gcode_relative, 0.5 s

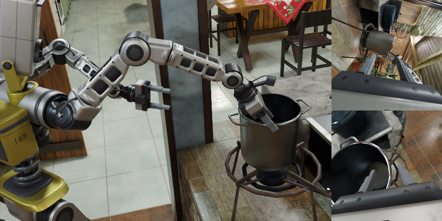R 397 -728 405, 34 -47 -81, -85 -53 -4, 60. L 413 -315 391, 30 -95 -12, 4 -12 99, 60. Camera -573 -1070 1016, 69 54 -48, 57 -82 -10

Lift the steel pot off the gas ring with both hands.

T1 G91 G1 X10.8 Y-16.8 Z-28.1
